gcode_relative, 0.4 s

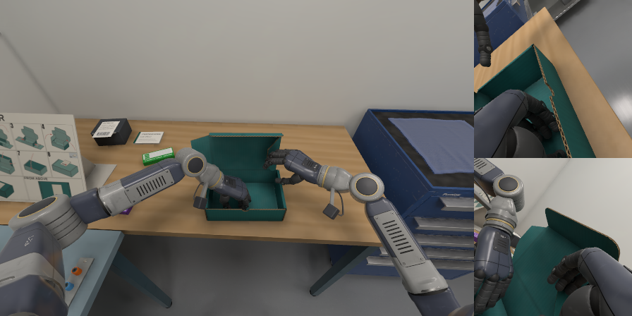R 505 -113 136, 39 55 -74, 43 60 67, 42, tips 15 19 124, 21 77 125, 4 75 125, -12 76 122, -28 78 110. L 458 5 17, 0 1 -100, -5 100 1, 22, tips 13 -29 124, 21 -66 125, 4 -66 125, -12 -66 122, -28 -69 109. Base. Camera 110 -1 587, 71 0 -70, -1 -100 0

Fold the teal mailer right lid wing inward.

T1 G91 G1 X-19.9 Y-16.3 Z0.7 A0.2 B-0.1 C0.2 S41.7
T1 M100 (index) 0.1 -1.2 0.1
T1 M100 (middle) 0.1 -0.3 -1.2
T2 G91 G1 X0.3 Y0.1 Z-0.2 A0.0 B0.0 C0.0 S26.4
T2 M100 (thumb) 0.6 -0.3 1.1
T2 M100 (index) 0.9 0.8 1.3
T2 M100 (middle) 1.0 -0.4 0.7
